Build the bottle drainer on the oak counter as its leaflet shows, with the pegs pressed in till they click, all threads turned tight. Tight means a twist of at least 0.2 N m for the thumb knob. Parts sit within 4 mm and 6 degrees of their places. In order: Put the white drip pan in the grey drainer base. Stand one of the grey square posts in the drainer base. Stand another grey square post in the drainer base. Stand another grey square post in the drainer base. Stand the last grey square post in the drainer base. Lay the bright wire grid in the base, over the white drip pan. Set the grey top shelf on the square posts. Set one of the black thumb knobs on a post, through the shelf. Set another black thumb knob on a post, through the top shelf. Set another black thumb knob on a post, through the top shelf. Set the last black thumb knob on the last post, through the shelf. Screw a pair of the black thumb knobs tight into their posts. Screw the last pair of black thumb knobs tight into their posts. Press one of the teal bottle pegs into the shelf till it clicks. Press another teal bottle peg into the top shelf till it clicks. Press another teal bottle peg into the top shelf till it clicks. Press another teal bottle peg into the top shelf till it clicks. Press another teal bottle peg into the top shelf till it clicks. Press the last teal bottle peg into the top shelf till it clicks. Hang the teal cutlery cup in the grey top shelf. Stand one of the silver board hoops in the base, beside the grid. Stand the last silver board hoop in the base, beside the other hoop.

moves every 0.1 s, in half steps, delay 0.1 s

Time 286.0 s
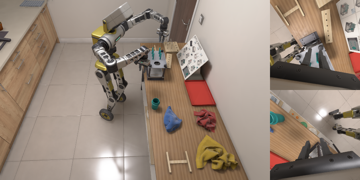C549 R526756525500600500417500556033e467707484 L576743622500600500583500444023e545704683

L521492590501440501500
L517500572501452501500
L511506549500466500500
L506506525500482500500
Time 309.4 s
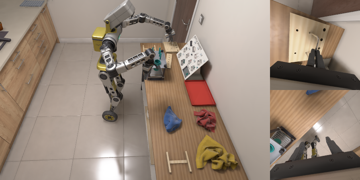C549 R535742496500600500453500412072e469710476 L621784688542591503590458506005e527722699

L486454483500512500500
L468466467500524500500
L448476447500542500500
L431484430500556500500
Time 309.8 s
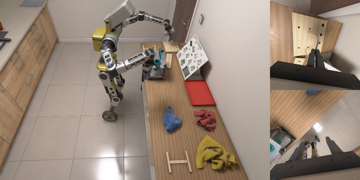C549 R535742496500600500453500412072e469710476 L616777683542591498590458494005e525719703

Re500500500 L421490421499564501500e461492540
L419492419499566501500
L418492418499564501500
L417494419499564501500
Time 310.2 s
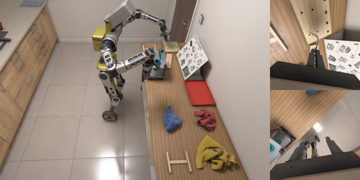C549 R535742496500600500453500412072e469710476 L597774664535591477576458450005e515718713

L417494419499566501500
L415496421500566500500
L415494421500566500500e497496500
L415496421499564501500e503492497
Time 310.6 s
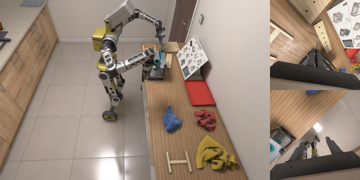C549 R535742496500600500453500412072e469710476 L581773649523591465548458423005e513719715

L417494422499562501500e511498491
L422496428499560501500e517502486
L440504439499546501500
L461516448500530500500
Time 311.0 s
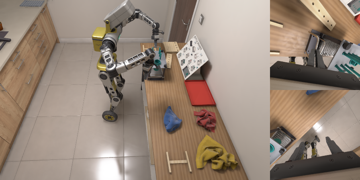C549 R535742496500600500453500412072e469710476 L563772632504590458508457410005e516718712

L482524458500514500500
L495526468
L500516483
hold
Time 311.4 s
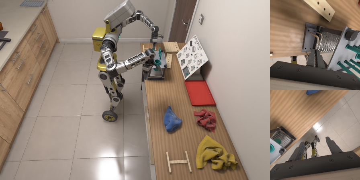C549 R535742496500600500453500412072e469710476 L561777625501591458502458409005e520720708

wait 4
L501498501
hold
hold
hold
L500502500
L504506499
L506510497
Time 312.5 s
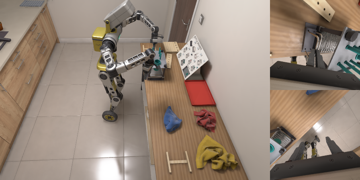C549 R535742496500600500453500412072e469710476 L561777625501590457502457410005e520720708

L506510497
L503510497
L501510499
L501510499
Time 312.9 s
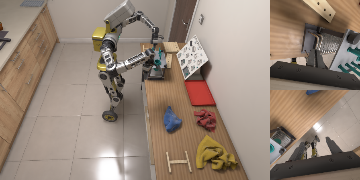C549 R535742496500600500453500412072e469710476 L562779625501591457502457410005e521721707

L500510500501500501500
L500512500
L500512500
L500510500
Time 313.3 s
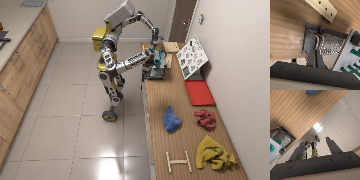C549 R535742496500600500453500412072e469710476 L562782625500591458502458409005e521722707

L501510501
L500512500
L500512500
L500508500500500500510
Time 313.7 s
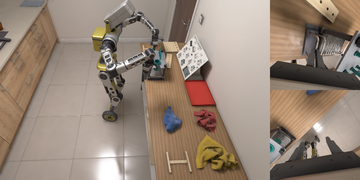C549 R535742496500600500453500412072e469710476 L562784625501591458502458409005e521723706

L500504500
hold
hold
hold
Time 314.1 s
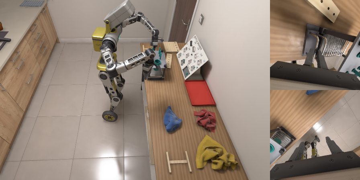C549 R535742496500600500453500412072e469710476 L562785625501591458502458409015e521723706

hold
hold
hold
hold
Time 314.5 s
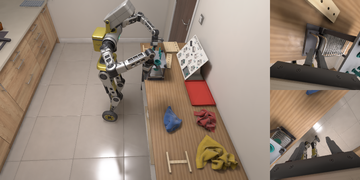C549 R535742496500600500453500412072e469710476 L562785625501591458502458409015e521723706

L499480510
L499458521501500499500
L499448541506500500500e482474522
L501446557511500500500e476472524
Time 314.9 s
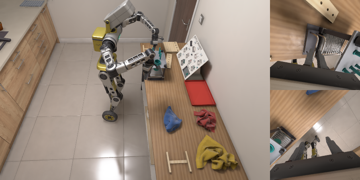C549 R535742496500600500453500412072e469710476 L562781627501591458502458409015e520722708

L503442575518500501500e472470526
L503438589521502501500e472470523
L503436595523500502500
L502434596524500501540
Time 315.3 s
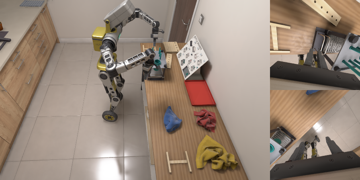C549 R535743496500600500453500412072e469710476 L562767645501596471502471404015e513714715

L502432596524500501540
L503434595524500501540
L504436593524500501533
L503438589524500501500
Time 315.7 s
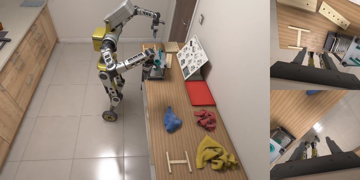C549 R535742496500600500453500412072e469710476 L563752665501599488502488401070e508711718

L501450571518500501500e487478504
L501464551513500501500e493484502
L502482527507500501500
hold
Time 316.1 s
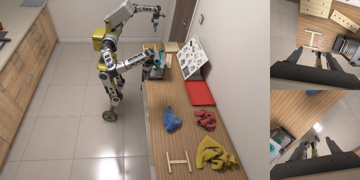C549 R535742496500600500453500412072e469710476 L563743678500600498502498400080e506708718

hold
L500500500
hold
hold
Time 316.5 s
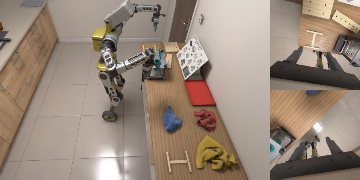C549 R535742496500600500453500412072e469710476 L563743679500600500502500400080e506708718

hold
hold
hold
hold
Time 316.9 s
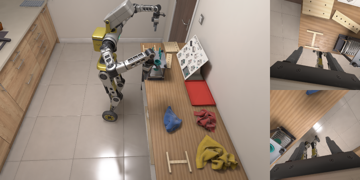C549 R535742496500600500453500412072e469710476 L563743679500600500502500400080e506708718

hold
hold
hold
hold
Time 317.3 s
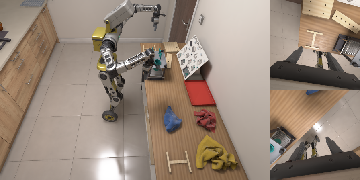C549 R535742496500600500453500412072e469710476 L563743679500600500502500400080e506708718

done
